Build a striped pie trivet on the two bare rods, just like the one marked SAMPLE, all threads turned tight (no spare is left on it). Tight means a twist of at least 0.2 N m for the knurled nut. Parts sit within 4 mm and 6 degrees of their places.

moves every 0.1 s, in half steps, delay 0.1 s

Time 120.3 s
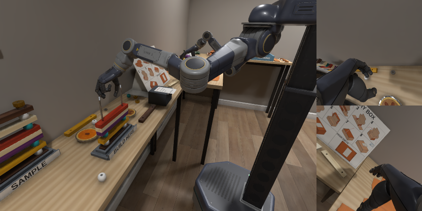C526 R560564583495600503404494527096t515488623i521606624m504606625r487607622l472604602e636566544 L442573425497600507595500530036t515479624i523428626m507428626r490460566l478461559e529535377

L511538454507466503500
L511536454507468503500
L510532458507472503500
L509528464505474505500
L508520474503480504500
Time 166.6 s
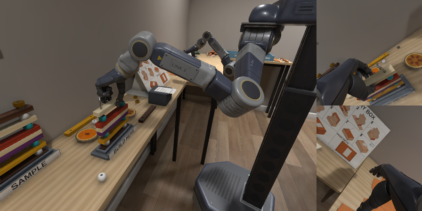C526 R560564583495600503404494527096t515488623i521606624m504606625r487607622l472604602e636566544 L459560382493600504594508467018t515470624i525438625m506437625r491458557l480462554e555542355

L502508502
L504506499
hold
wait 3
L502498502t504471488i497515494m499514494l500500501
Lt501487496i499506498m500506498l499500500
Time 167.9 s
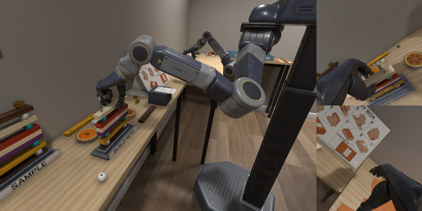C526 R560564583495600503404494527096t515488623i521606624m504606625r487607622l472604602e636566544 L458562382493600504594508467024t515473624i525435625m506434625r491458556l479462554e556542355

Lt500506500m500494500l500500503
Lt500503500i499496500m501497500
Lr499500505
Ll500500501
L504484501r500500504l500500501
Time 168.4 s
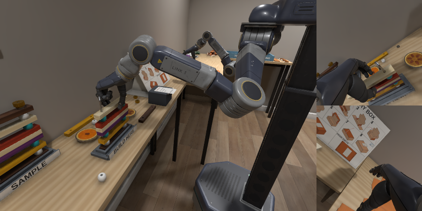C526 R560564583495600503404494527096t515488623i521606624m504606625r487607622l472604602e636566544 L458562382493600504594508467036t515479624i524428625m506428625r490460562l479462557e556542355

L507464503r500500502
L510434502r500500502l500499501
L514412500
L518410483502496498500l500499501e491448483
L523424464504492497500
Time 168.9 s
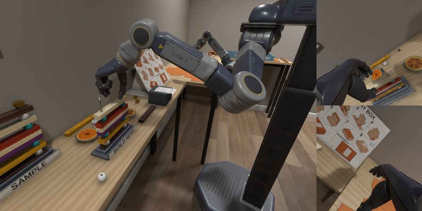C526 R560564583495600503404494527096t515488623i521606624m504606625r487607622l472604602e636566544 L460547382493600504594508467036t515479624i524428625m507428625r490460566l478461559e554533352

L523458440504488497500
L521494424503486495500
L515528415505484495500
L509550414505484495500
L504566420505484495500e522524499
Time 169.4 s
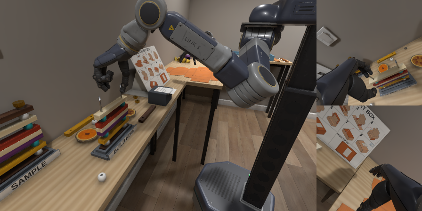C526 R560564583495600503404494527096t515488623i521606624m504606625r487607622l472604602e636566544 L465543364496600508598505480036t515479624i524428625m507428625r490460566l478461559e559533349

L499574427506484497500e516524502
L494578432506484497500e509524507
L488582437504484497500e500522510
L483584442504484497500e490520514
L480586446506484497500e482516515
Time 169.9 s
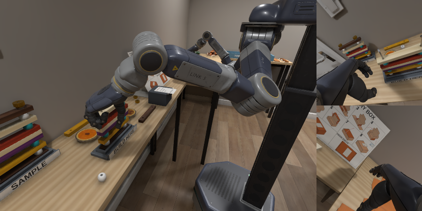C526 R560564583495600503404494527096t515488623i521606624m504606625r487607622l472604602e636566544 L463565345499599513600502495036t515479624i524428625m507428625r490460566l478461559e561539351

L483582452506484497500e480512515
L489576457504484497500e480510515
L493556469502490500500
L495534481
L497514492
